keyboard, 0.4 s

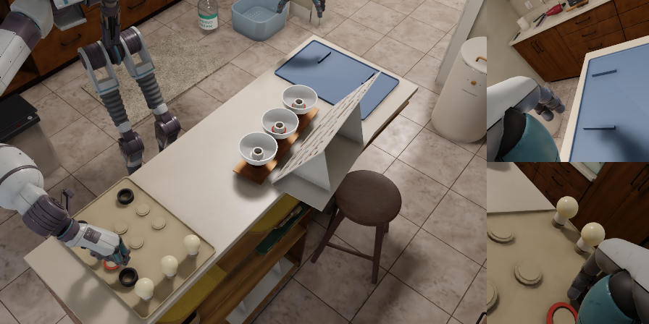R -383 1233 642, 2 100 1, 97 -2 -24, 35, tips 21 20 153, 21 97 155, 9 54 93. L 224 1072 1639, 0 100 0, -99 0 14, 119, tips 22 22 148, 30 -138 149, 6 -138 150. Camera 1267, 0 78 63, 100 0 0

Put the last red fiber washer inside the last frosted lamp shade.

R> f7 x1 index 0 -2 0
